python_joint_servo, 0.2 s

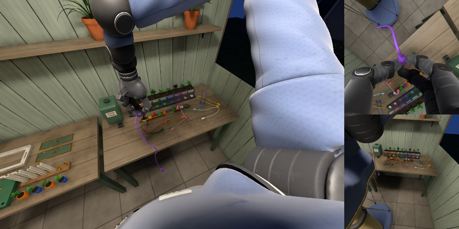R joints 122 28 -100 133 -74 24 151, 516 -44 1348, 0 0 -100, 71 70 0, 0, tips 0 -12 176, 15 16 179, -15 2 174. Torso joints 923. Base. Camera 128 -38 1736, 61 -26 -75, -40 -92 0
arm.servo_j([2.122, 0.487, -1.748, 2.325, -1.295, 0.411, 2.642])
arm.gripper.move(0.000)
arm.move_thumb(0.000, -0.012, 0.176)
arm.move_index(0.015, 0.016, 0.179)
arm.move_middle(-0.015, 0.002, 0.174)
torso.move(0.923)
base.move(0.000, 0.000, 0.000)

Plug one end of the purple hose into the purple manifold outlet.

arm.servo_j([2.123, 0.488, -1.747, 2.327, -1.295, 0.413, 2.643])
arm.move_thumb(0.000, -0.003, 0.172)
arm.move_index(0.015, -0.002, 0.171)
base.move(0.041, 0.038, -0.001)
